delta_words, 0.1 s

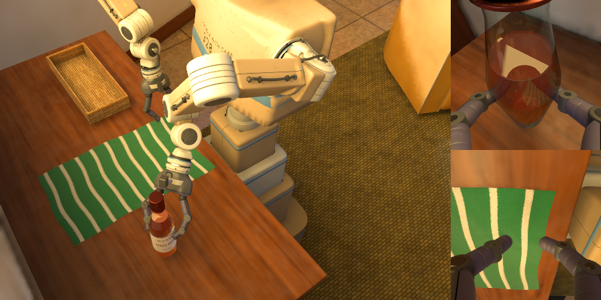R -194 999 941, 15 97 -22, 83 0 56, 31, tips 0 -24 146, 0 24 146. L -150 924 488, -24 62 -74, -95 -1 30, 54, tips 0 35 146, 0 -35 146. Base. Camera 1059, 0 78 62, 100 0 0

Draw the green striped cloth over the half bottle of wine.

R left 2 down 1 tipaway 0 open 1t500500499i500500500 L left 12 up 4 away 25 tipaway 7 ccw 3 tipleft 1 close 15t500477494i500534489 B500500500
